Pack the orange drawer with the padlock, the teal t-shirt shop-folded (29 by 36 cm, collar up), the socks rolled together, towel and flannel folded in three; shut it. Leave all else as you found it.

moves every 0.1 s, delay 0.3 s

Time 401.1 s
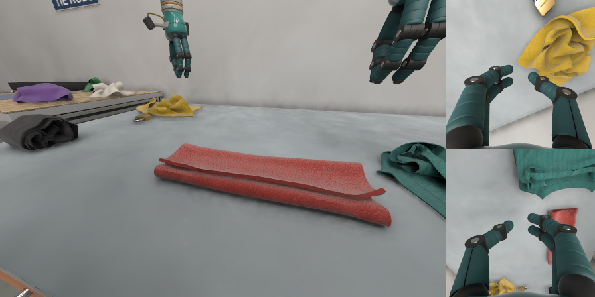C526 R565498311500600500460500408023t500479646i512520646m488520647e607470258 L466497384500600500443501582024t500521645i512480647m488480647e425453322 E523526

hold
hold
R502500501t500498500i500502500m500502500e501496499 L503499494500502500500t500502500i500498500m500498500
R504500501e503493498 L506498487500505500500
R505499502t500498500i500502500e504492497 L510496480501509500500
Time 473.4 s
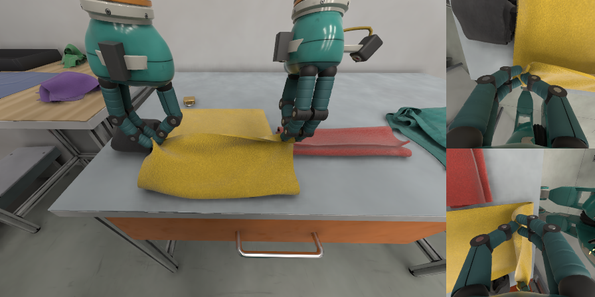C543 R530537298500594466499466406000t500488644i512501646m488501645e592465279 L471538298485599500599515500000t500508645i512494647m488496647e410455281 E500543

R500512514494500500500 L501510513501500504500
R500512514494500500500 L501509513500500504500
R500512515494500500500 L501509514500500504500
R500512515494500500500 L501509514500500503500
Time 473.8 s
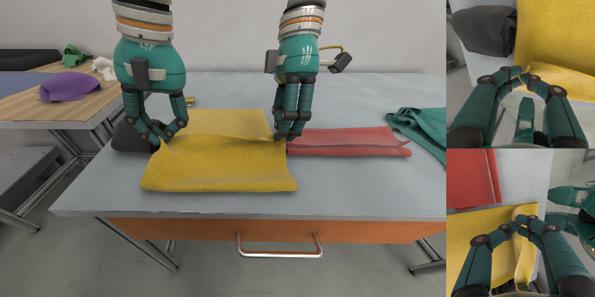C543 R530542304499590457500457410000t500488644i512501646m488501645e585471281 L471543304479598500598521500000t500508645i512494647m488496647e416458283 E500543

R500512515494500500500 L501509514500500503500
R500511514494500500500 L500508513500500504500
R499510512495500500500 L500507512501500504500
R499508509497500499500 L501506509
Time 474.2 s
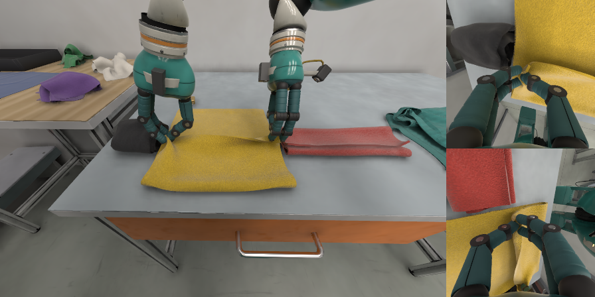C543 R530547309499586449500449414000t500488644i512501646m488501645e575476283 L471546310475597500597525500000t500508645i512494647m488496647e421461284 E500543

R500505507498500499500 L501504506500500501500
R500502504 L500502503500500501500
hold
L500500500
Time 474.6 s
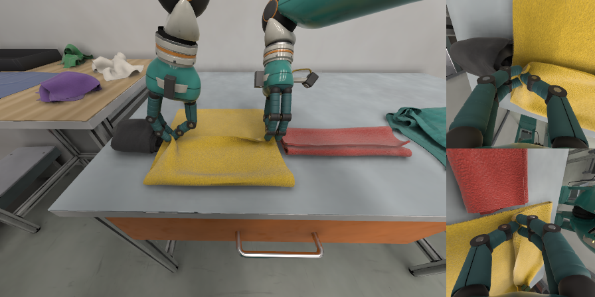C543 R530550314499583444499444417000t500488644i512501646m488501645e564480283 L472549314471596500596529500000t500508645i512494647m488496647e425463285 E500543

R500500500500500500500
R500500500
hold
hold
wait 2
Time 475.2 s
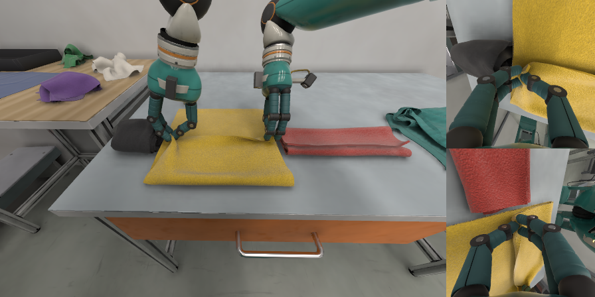C543 R530550314499583444499444417000t500488644i512501646m488501645e563480283 L471549314470595500595530500000t500508645i512494647m488496647e426463285 E500543

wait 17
R500501501502500500500 L500501501
R500501503505500500500 L499502503
R500502504506500500500 L499502503
R500502503506500500500e512492501 L499502503499501500500
R500502503506500500500 L499502503
R500501503506500500500 L499502502
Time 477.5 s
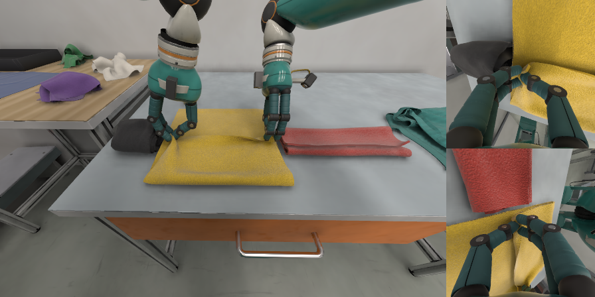C543 R530551315500585448499448415000t500488644i512501646m488501645e566479283 L471549315470595500595530500000t500508645i512494647m488496647e426463285 E500543

R500500502504500500500
hold
hold
L500500501
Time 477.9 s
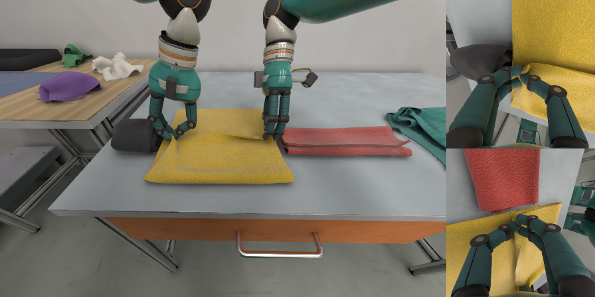C543 R530551316500590456499456410000t500488644i512501646m488501645e570476284 L471550316470595500595530499000t500508645i512494647m488496647e426464285 E500543

hold
L500500500
hold
Lt500473484
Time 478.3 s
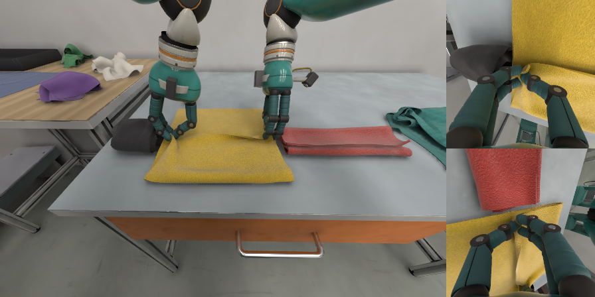C543 R530551316500590456499456410000t500488644i512501646m488501645e570476284 L471550316470595500595530499000t500508645i512494647m488496647e426464286 E500543

R500500501502500500500t500520490i500486492m500488493 Lt500479488i500517491m500516491
R500500501504500500500t500508496i500500497m500501498 L500499500t500493495i500504496m500503496
R500500501505500501500t500497500i500512500m500512501 L500498501t500506499i500492499m500491499
R500500502506500501500t500495502i500514501m500514502 Lt500509500i500490500m500489500
R500500502506500500500t500493502i500514501m500513502 L500499501t500510501i500490500m500488501
R500500502505500500500i500508501m500507501 Lt500506501i500494500m500493501
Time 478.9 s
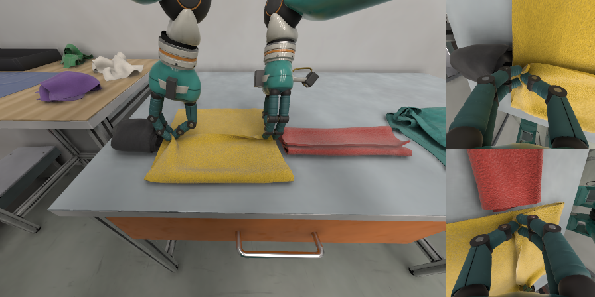C543 R530551317500591459500459409000t500489644i512503646m488504645e573475283 L471550316470595500595530499000t500509645i512493647m488494646e426464285 E500543

R500500501505500500500t500499500i500502500m500502500 L500499500t500502500i500498500m500498500
R500500501505500500500m500499500 L500499500500499500500t500499500
R500500501506500500500 L500498501m500501500
R500501501505500500500
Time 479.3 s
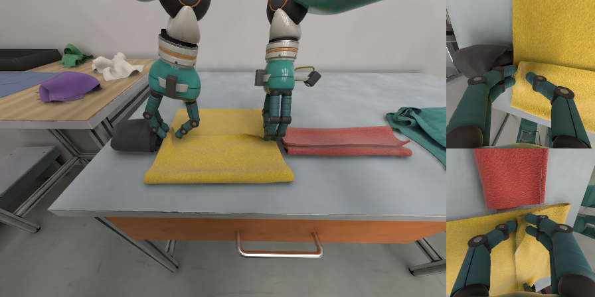C543 R530552318499595468500468405017t500483646i512517647m488517647e577474283 L471549316470595500595530499018t500518645i512483646m488483647e426464285 E500543

R501500501503500500500
R500500500
hold
hold
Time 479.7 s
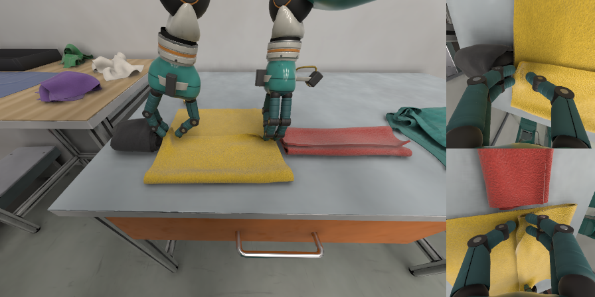C543 R530552318500597475500475403015t500483645i512516647m488516647e580473282 L471549316470595500595530500016t500517645i512484646m488484647e426463286 E500543

R500500502502500500500 L500497501501500499500
R500500505505501500500 L500494501501500498500
R500500508508501500500 L500490502500500498500
R500501509510500500500 L500488504500500498500
R500500510511500500500 L500486506500500497500
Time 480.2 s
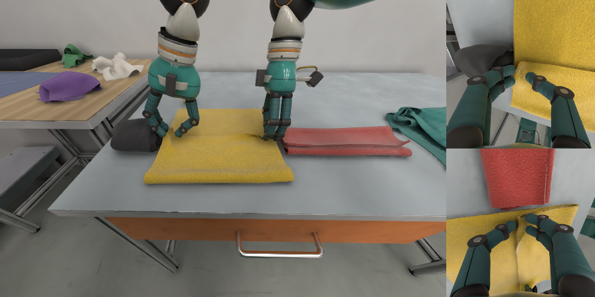C543 R530552319499597477500477403015t500483645i512516647m488516647e581472282 L471548317471596500596529500016t500517645i512484646m488484647e425462285 E500543

R500500511510500500500 L500486506501498496500
R500500512507500500500 L500485508502493496500
R500499512504500500500 L500485509502488496500
R500498512503500500500 L501486510502486496500
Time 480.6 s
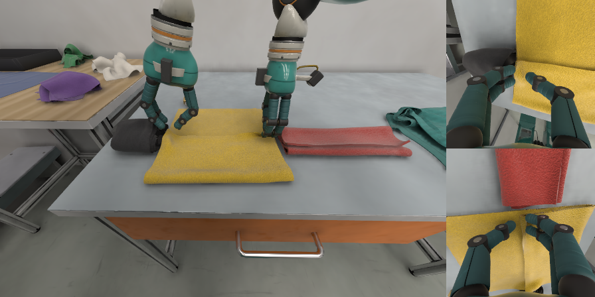C543 R530552324500600494499494400015t500483645i512516647m488516647e584471282 L471542319476597501597524501016t500517645i512484646m488484647e423459285 E500543

R500498511503500500500 L501487511503486495500
R500497510 L500491511503486496500
R500497510501500500500 L500495511502486497500
R500497510 L500499511501485497500
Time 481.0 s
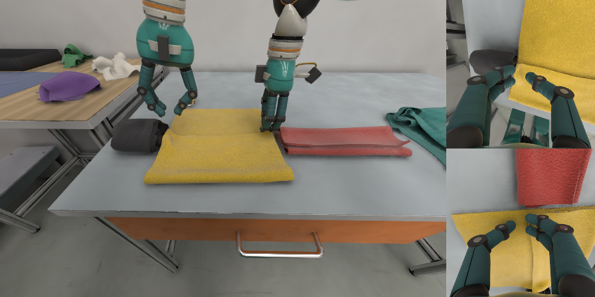C543 R530551329500600499499499400015t500483645i512516647m488516647e582471282 L472536323483598500596517521016t500517645i512484646m488484647e420457284 E500543

R500497509 L500500511501485498500
R500496509 L500500510501485499500
R499496509e492496502 L500500510501484499500
R499496509 L500501510501484498500
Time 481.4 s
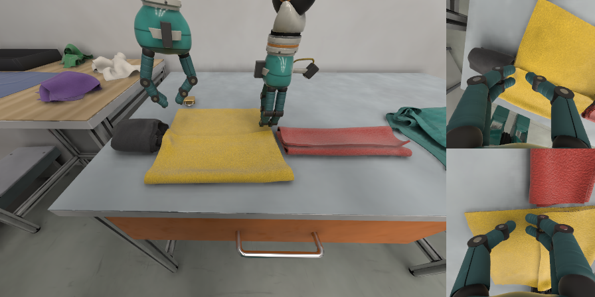C543 R530550333500600500499500400015t500483645i512516647m488516647e580471283 L471534327487599499591513540016t500517645i512484646m488484647e421458284 E500543

R500496509 L500501510502485498500
R500497509 L499501510501485499500
R500496509 L499500511501485499500
R500495509 L500500511501485498500
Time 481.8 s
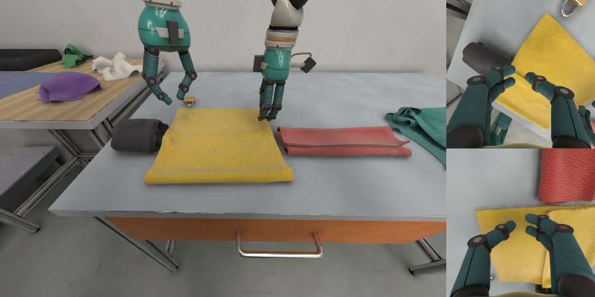C543 R530548338500600500499500400015t500483645i512516647m488516647e577470283 L472535332490599498577509563016t500517645i512484646m488484647e423459285 E500543

R500495509 L500501511501484498500
R500494508 L499501511501484499500
R499494508 L499501511502485499500
R499494508 L499501510502485498500
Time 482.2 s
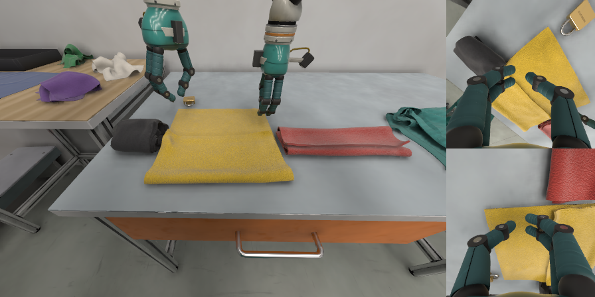C543 R530546341500600500499500400015t500483645i512516647m488516647e574469284 L471535337492600498563507578016t500517645i512484646m488484647e425460285 E500543

R500495507 L499502510501485498500
R500494507 L499502511501485499500
R500494507 L499502511501484499500
R500493507 L499502511501484498500
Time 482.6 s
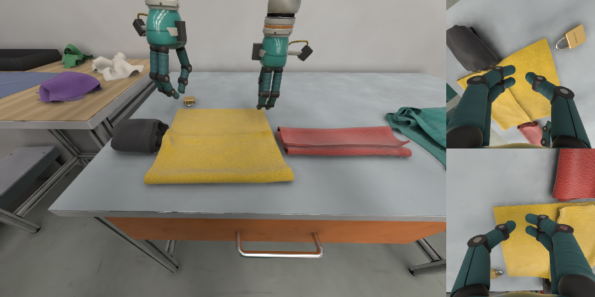C543 R530544345500600500499500400015t500483645i512516647m488516647e570469285 L471535341495600498543504590016t500517645i512484646m488484647e427462286 E500543

R500493506 L499502511501485498500
R499493506 L498502510501486499500
R500494505 L498502509501487499500
R500495504 L499502507501490499500
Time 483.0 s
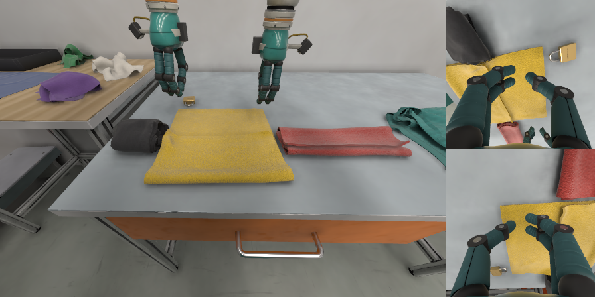C543 R530541348500600500499500400015t500483645i512516647m488516647e567468285 L471536346498600499520502598016t500517645i512484646m488484647e431463286 E500543

R500497503 L499502505501493500500
L500501503500496500500
R500499500
L500500500
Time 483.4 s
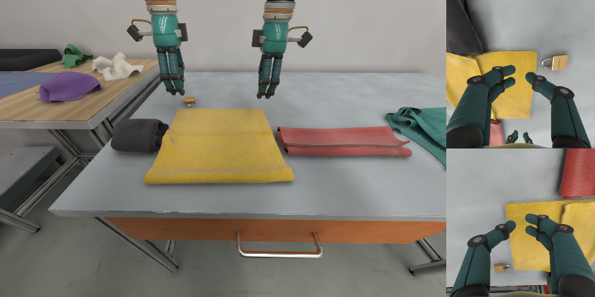C543 R530539350500600500499500400015t500483645i512516647m488516647e565467285 L470537350500600500503500600016t500517645i512484646m488484647e433465286 E500543

hold
R500501500t500497500i500503500m500503500 Lt500503500i500497500m500497500
R500503501 L500503500
R500505501t500497500m500503500 L499506501i500498500
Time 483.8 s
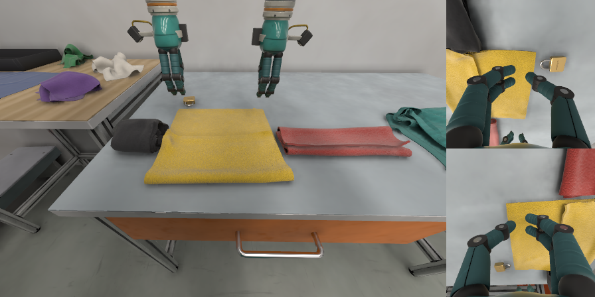C543 R530538350500600500499500400015t500483645i512516647m488516647e565467285 L470537350500600500500500600016t500517645i512484646m488484647e434465286 E500543

R500508502 L499510502
R501511502 L499513503
R501514503 L499515504
R501514503 L500515504
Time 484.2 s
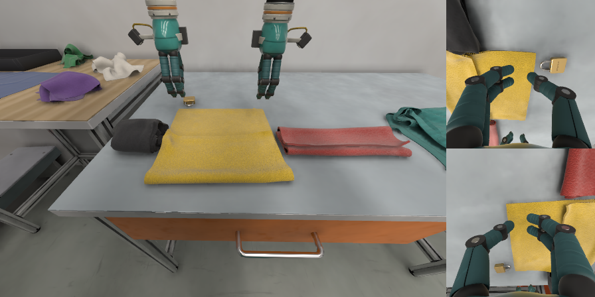C543 R530541351500600500499500400021t500480645i512519647m488519647e564469285 L470540351499600500500500600022t500520645i512481646m488481647e434466286 E500543

R501514503 L499516504
R501514503 L499516503
R500513503 L499515503
R500511502501500500500 L499514504
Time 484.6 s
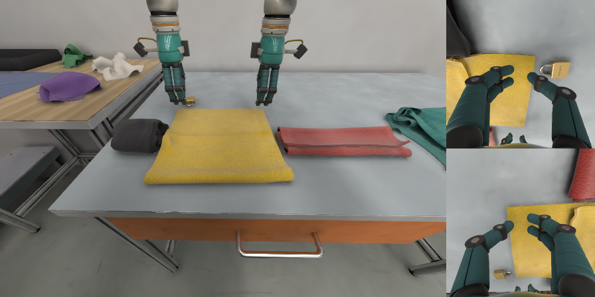C543 R531547352500600500499500400022t500480645i512519647m488519647e560472285 L469547352499600500501500600022t500520645i512481646m488481647e439471286 E500543

R500509502 L499511503
R501507501 L500508501
R500503501
hold
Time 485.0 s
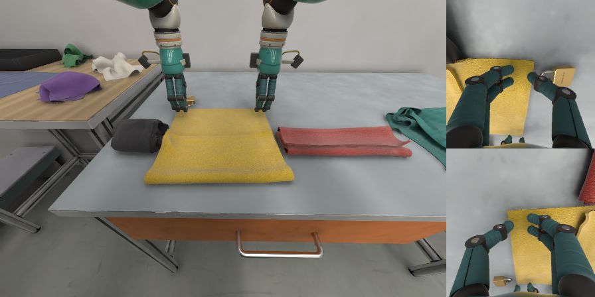C543 R531551353500600500499500400022t500480645i512519647m488519647e556476284 L469552353499600500501500600022t500520645i512481646m488481647e445475285 E500543

hold
hold
R500501500
R500502500 L500502501
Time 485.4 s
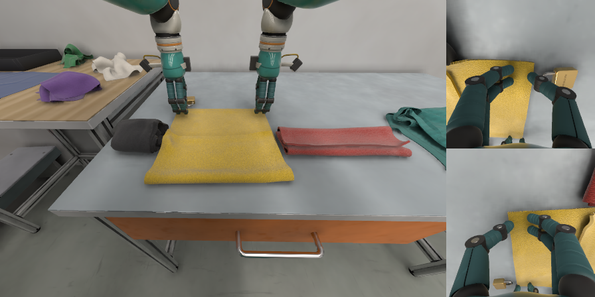C543 R531552353500600500499500400022t500480645i512519647m488519647e555476284 L469553354499600500501500600022t500520645i512481646m488481647e445476285 E500543

R500503500 L500503501
R500504500 L501504500
R500504500 L500504500
R500504500 L500504499
R500504500 L500504500
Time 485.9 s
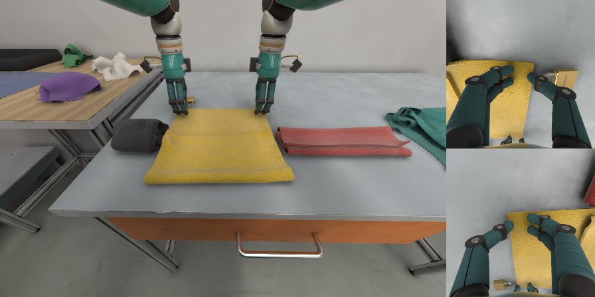C543 R531553353500600500499500400022t500480645i512519647m488519647e555477284 L469554354499600500501500600022t500520645i512481646m488481647e447477285 E500543

R500505500
R500505500i500501500 L500504500
hold
Lt500501501i500499501
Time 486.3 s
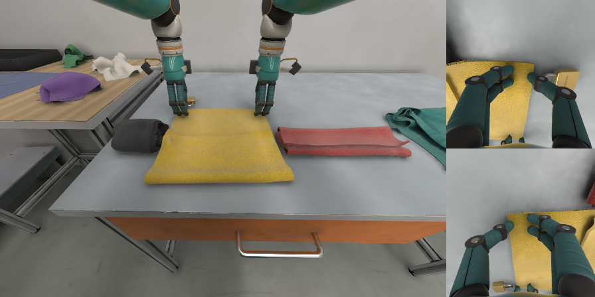C543 R531555353500600501499501400021t500480645i512518646m488518646e553478284 L469555354499600500501500600022t500520645i512481646m488481646e449478285 E500543

hold
Ri500502501
Rm500502500 Li500498501
Rm500502501
hold
Ri500502502 Lm500499501
Rt500503501i500498501m500498501 Lt500496500i500503501m500503501
Rt500504501i500496501m500496501 Lt500495500i500504500m500504500
R500503500t500505500i500495500m500496500 Lt500495500i500505500m500505500
Rt500506500i500495500m500495500 Lt500495500i500505500m500506500
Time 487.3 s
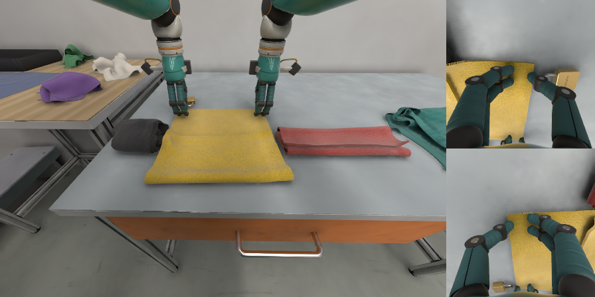C543 R531554353500600501499501400020t500481646i512518647m488518647e553478284 L469555354499600500501500600019t500518646i512482647m488482647e449478285 E500543

R500503501t500506500i500495500m500495500 L500503501t500495500i500504500
Ri500495500m500495500 L499503500t500495500i500504500m500505500
Rt500506500i500495500m500495500 Lt500495500i500505500m500506500
R500504500t500501500i500494500m500494500 Lt500495500i500505500m500506500
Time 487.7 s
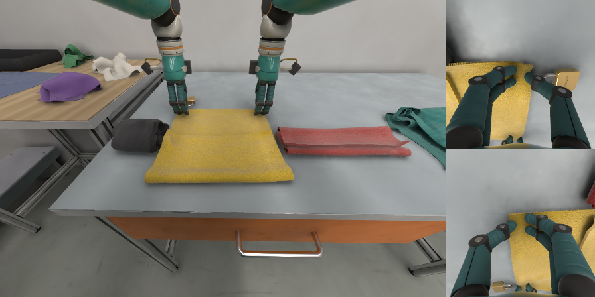C543 R531554353500600501499501400010t500486646i512513647m488514647e553478284 L469554354499600500501500600010t500514646i512486647m488486647e449478285 E500543

Rt500501499i500494499 Lt500494500i500505500m500506499
Ri500494499m500494499 Lt500494500i500505500m500507499
Ri500494499m500494499 Lt500494499i500505500m500506499
Ri500495500m500494500 Lt500494500i500505500m500506500
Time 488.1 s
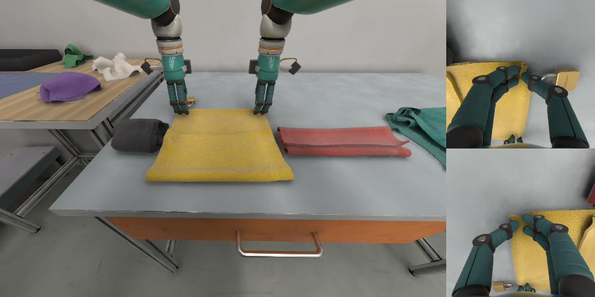C543 R531554353500600501499501400004t500488646i512509647m488509647e553478284 L469554354499600500501500600000t500508646i512491647m488491647e448477285 E500543

Ri500495500m500494500 Lt500499499i500506499m500506499
Ri500495500m500494500 L499505500t500494497i500505498m500504498
Rt500511496i500493497m500492496 Lt500483491i500514494m500512494
Rt500521490i500486492m500484491 Lt500473484i500521489m500518489
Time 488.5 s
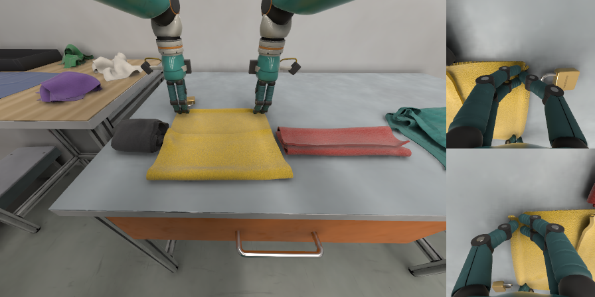C543 R531554353500600501499501400000t500488646i512504647m488505647e553478284 L469554354499600500501500600000t500506647i512493648m488496647e448477285 E500543

Rt500528484i500481488m500479487 L500504500500500500500t500472483i500523488m500520489
R501504500t500524486i500484490 Lt500477485i500518490
Ri500487492 L500504500
hold
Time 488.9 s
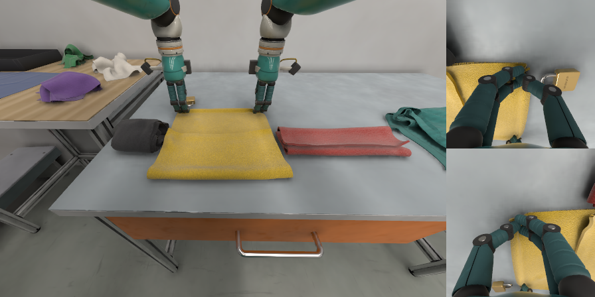C543 R531554353500600501500501400000t500496643i512497643m488502646e553478284 L469555354499600500501500600000t500499644i512499645m488499645e447477285 E500543

R501504500
L500505500
R501505500
hold
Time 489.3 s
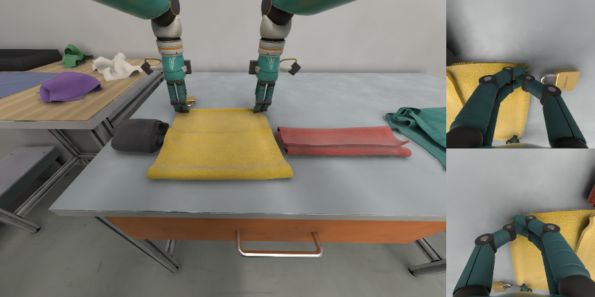C543 R531555353500600501500501400000t500497642i512496643m488502646e553478284 L469555354499600501501499600000t500499644i512499645m488499646e448478285 E500543

hold
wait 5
R501502499 L500502498
R501499498 L500499497
R501494496 L500495496
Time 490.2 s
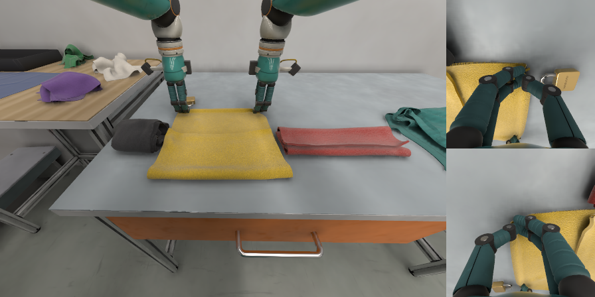C543 R531555353500600501500501400000t500497642i512496643m488502646e553478284 L469555354499600501501499600000t500499644i512499645m488499646e449478285 E500543

R501489494t500518489i500486492m500485491 L501491493
R501487491m500488493 L501488490501500500500
R500488489501500500500 L500489488
R500490488 L500490487501500500500
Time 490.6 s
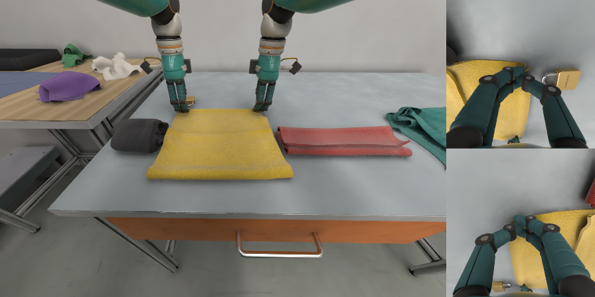C543 R531553352500600501499501400000t500499641i512497643m488494642e560476284 L469553352499600500501500600000t500497643i512500645m488500645e440474285 E500543

R501491487 L500490486
R501491486500500500500i500488492m500491494 L500490486501500499500t500507502i500495502m500496501
R500491486501500500500 L500491486t500508502
R500492486501500500500 L500491486501500500500i500496502
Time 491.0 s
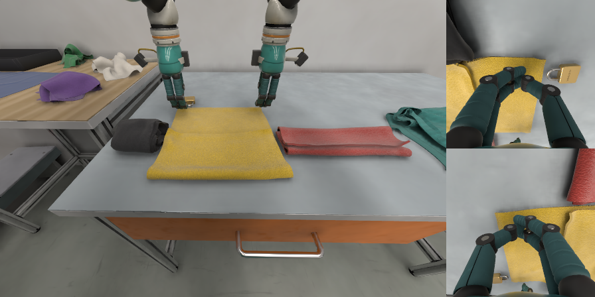C543 R531547346500600502500502400000t500499641i512497643m488493642e571472284 L470547347499600503501497600000t500497643i512500644m488500645e429469285 E500543

R500492486t500512493i500491495m500495496 L501490486t500497498i500504498m500504498
R500491486501500500500t500506497i500496499m500500499 L501490486501500500500t500494496i500505497m500506497
R500491487t500499500i500501501m500504502 L500491486t500497499i500502499m500503499
R501490487501500500500t500494502i500505502m500508504e512489497 L500491487501500500500t500502501i500498501m500499501
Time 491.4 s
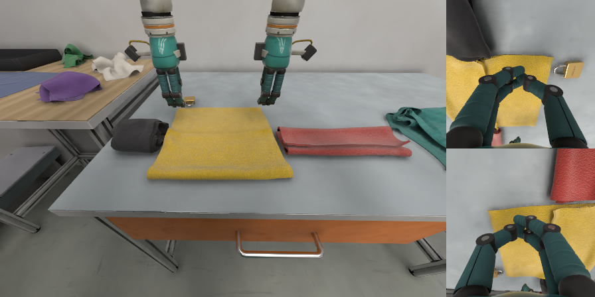C543 R531543341500600504499504400000t500499641i512497643m488494642e579468283 L470543341500600505501495600000t500501643i512499645m488498646e421464284 E500543

R500490487501500500500t500494502i500505502m500508504 L500490487501500500500t500504501i500496501m500498501
R500490487501500500500t500494502 L500490487502500500500t500505501i500496502m500497501
R500492486501500500500m500508503 L501491486
R500491487502500500500t500494502i500504502 L501490487501500500500i500497501
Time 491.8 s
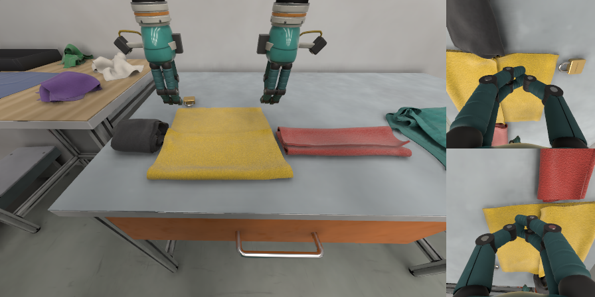C543 R531538335500600507499507400000t500497642i512500645m488496643e584464282 L470538335500600507501493600000t500501643i512499645m488498646e415460283 E500543

R501490488502500500500t500493502m500509504 L500490487502500500500t500503501i500496501
R501491488501500500500m500509504 L500491487t500504501
R500492488501500500500t500493502i500505502 L500492489501500500500
R500494491t500493502m500510504 L501494491501500500500t500504501i500495502m500497501
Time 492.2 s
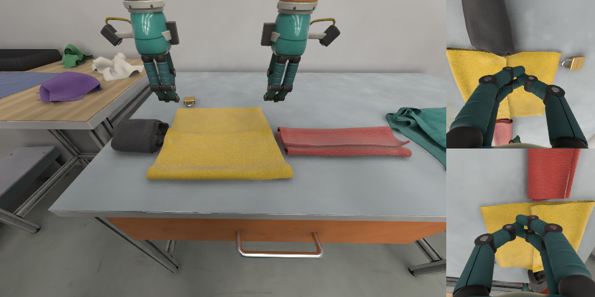C543 R531534330500600510499510400000t500497642i512500645m488496643e589461280 L470534330500600510501490600000t500502643i512499645m488498646e411456281 E500543

R500496494t500492502 L500496494t500504501
R500498497500500500500t500492502i500505502m500511504 L500499497t500505501m500496501
Rt500492502i500505502 L500500499i500494502
Rt500492502 Lt500505501
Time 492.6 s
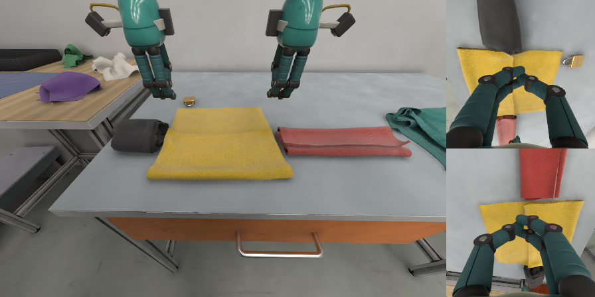C543 R531530325500599511499511401000t500496641i512501645m488496643e592459279 L470531325500599512501488599000t500502642i512499645m488498645e408454280 E500543

Lm500495502
R500503500i500499500 L500502500t500505501
R500512499499500500500t500487504i500501501m500514506e503522504 L500512499499500500500i500493502e496518505
R500523498498500500500t500489504e507546509 L500523499498500500500i500496501e491538510
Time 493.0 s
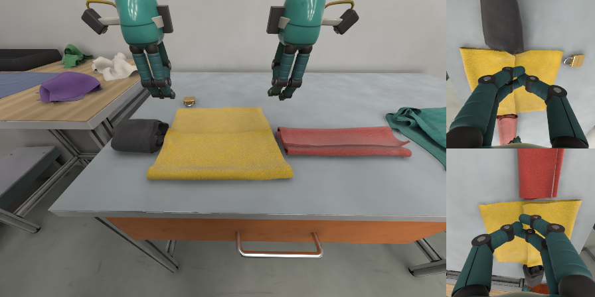C543 R531530325500599512499512401000t500495640i512506647m488496642e592459279 L470530325500599512501488599000t500503641i512499645m488498645e408454279 E500543

R500528499t500489504i500501500e509556512 L499527499t500491496i500507497m500507497e488549513
R500515502t500493502i500499500m500507502e508546510 L499514502t500481490i500516492m500516492e488543510
R500502502502500500500t500497501m500501500e505532506 L499503502503500500500t500503500i500502499m500503498e492533506
R500494501502500500500i500499500m500499500e502517502 L499495502t500504500i500501499m500503498e496520501
